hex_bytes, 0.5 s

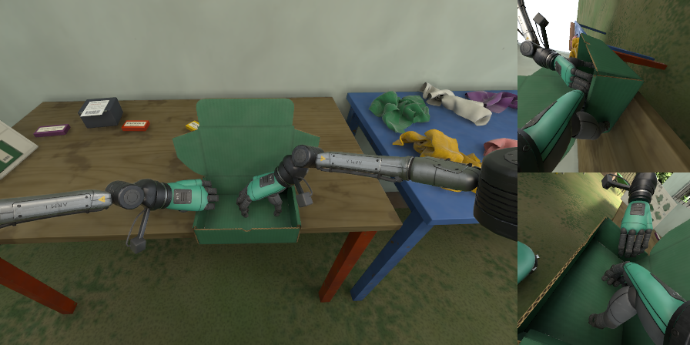R 7 540 386, 0 100 1, -100 0 1, 69, tips 15 3 124, 21 88 125, 4 87 125, -12 90 121, -28 92 108. L -157 523 404, 1 81 59, -100 3 -1, 5, tips 14 -44 124, 21 -65 125, 4 -63 125, -12 -64 121, -28 -64 109. Base. Head -2 40. Camera 1336, 0 70 71, 100 0 0

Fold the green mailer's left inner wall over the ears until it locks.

80080080080080080048F8008008008008008008008008008008008008008008008777E889B800800800FF88368008097F98277F48017D7810800800800800800800800800800800800
